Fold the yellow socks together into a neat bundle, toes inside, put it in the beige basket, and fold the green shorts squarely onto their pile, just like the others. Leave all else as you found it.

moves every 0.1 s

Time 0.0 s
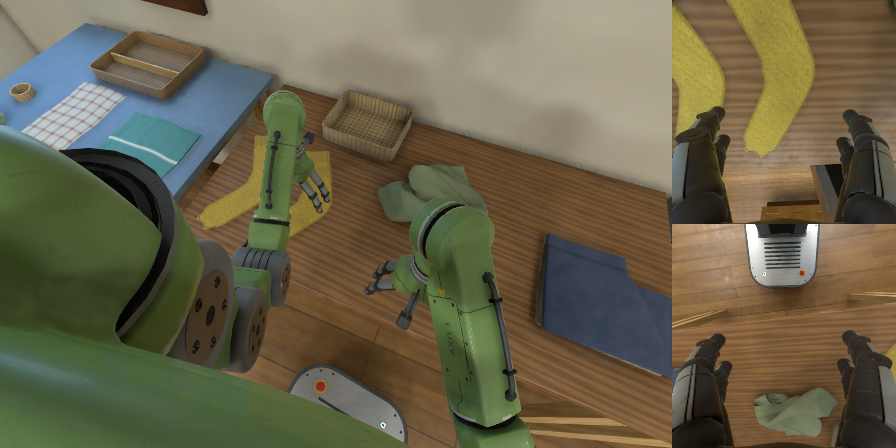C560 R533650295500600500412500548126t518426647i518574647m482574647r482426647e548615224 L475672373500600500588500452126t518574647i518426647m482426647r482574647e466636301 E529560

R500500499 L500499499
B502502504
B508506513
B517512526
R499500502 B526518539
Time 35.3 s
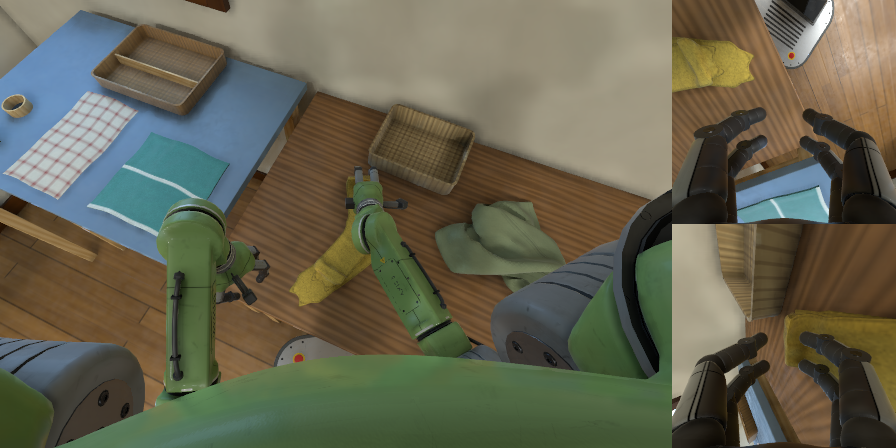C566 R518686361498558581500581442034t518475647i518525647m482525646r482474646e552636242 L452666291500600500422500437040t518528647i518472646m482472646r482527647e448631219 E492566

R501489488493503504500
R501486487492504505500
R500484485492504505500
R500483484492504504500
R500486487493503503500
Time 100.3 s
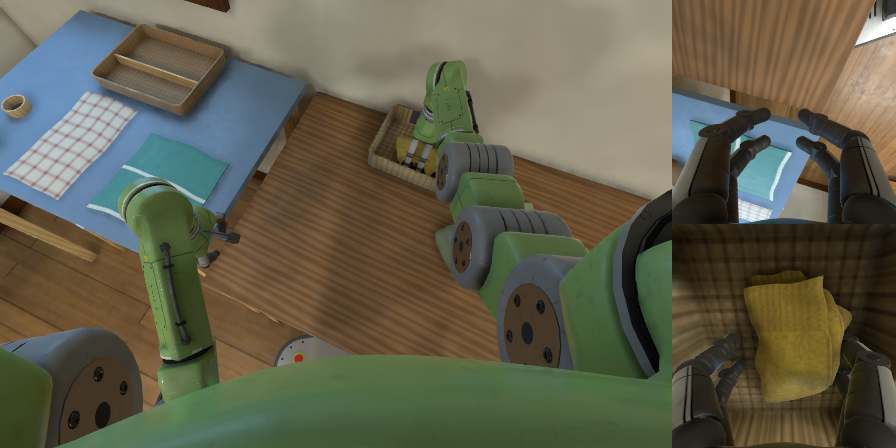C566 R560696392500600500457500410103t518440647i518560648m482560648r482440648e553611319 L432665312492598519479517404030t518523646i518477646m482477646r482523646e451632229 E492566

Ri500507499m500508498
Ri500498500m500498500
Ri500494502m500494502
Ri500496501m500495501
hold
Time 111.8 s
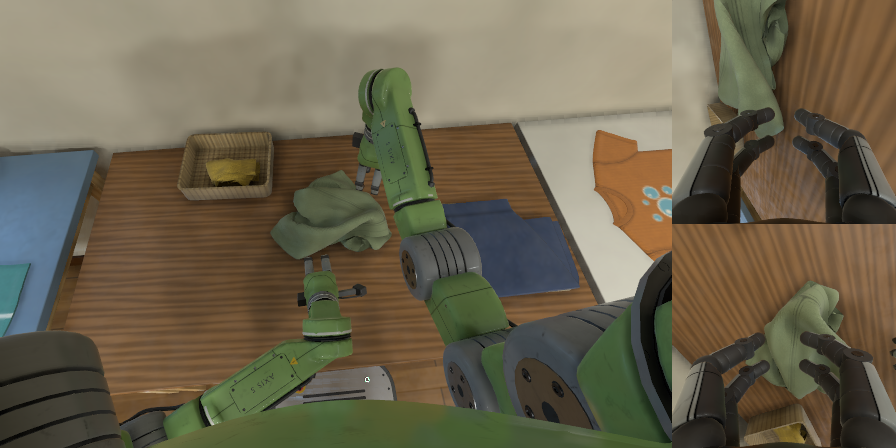C562 R519665367500600499471499404038t518472646i518526646m482527646r482473646e537616294 L489685315490571570511571430022t518519646i518482646m482481646r482519647e431638229 E495562

R460513512501485500500 L490498495500504500500
R460514512502485500500 L490498495500503500500
R463514511501486501500 L491498495500503500500
R468512509501487501500 L493498496500503500500
R476509507501490501500 L495499496
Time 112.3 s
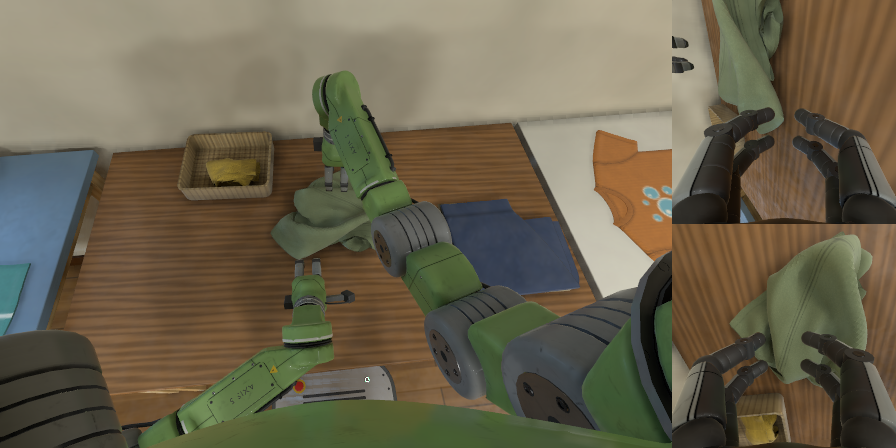C562 R499672374501600499498499400039t518472646i518528646m482528647r482472646e527613302 L484684313494571570506570429022t518519646i518482646m482481646r482519647e426636223 E495562

R484506504501494501500 L496499497501502500500
R493503502501497501500
hold
hold
hold
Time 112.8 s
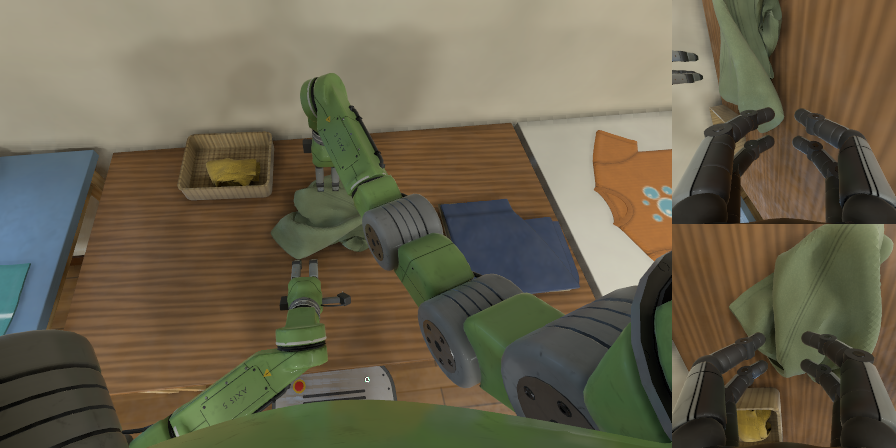C562 R494674375500600500504500400039t518472646i518528646m482528647r482472646e524612304 L483684312495570571505571430022t518519646i518482646m482481646r482519647e424635222 E495562

L501499499
hold
hold
R501499499
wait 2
R501504499
R500510499
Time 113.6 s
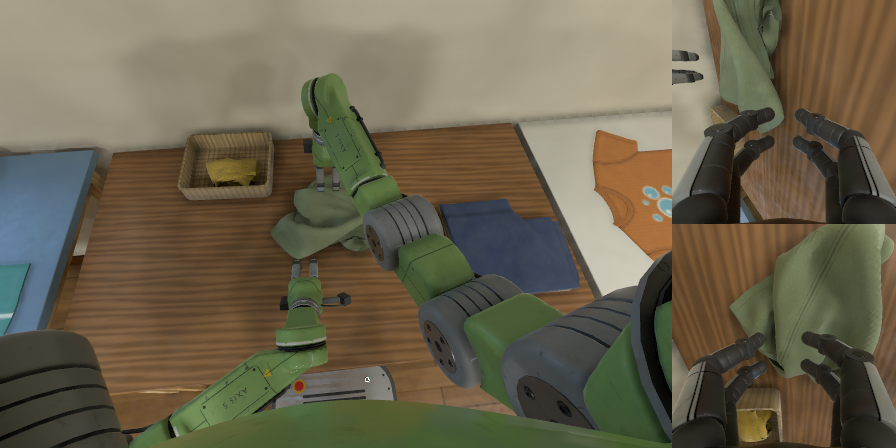C562 R494675375500600500504500400039t518472646i518528646m482528647r482472646e525613304 L483684312495570571505571430022t518519646i518482646m482481646r482519647e424635222 E495562

R500516498
R500519499
R500521498
R500520498
R500517498
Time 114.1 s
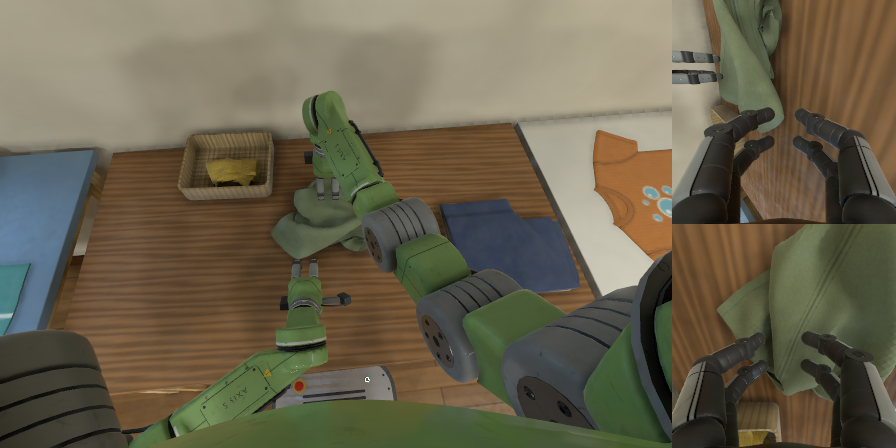C562 R494684375500600500504500400039t518472646i518528646m482528647r482472646e524615304 L483684312495570571505571430022t518519646i518482646m482481646r482519647e424635222 E495562

R500512499
R500506499
hold
hold
hold
Rt500504500i500495500m500495500r500505500
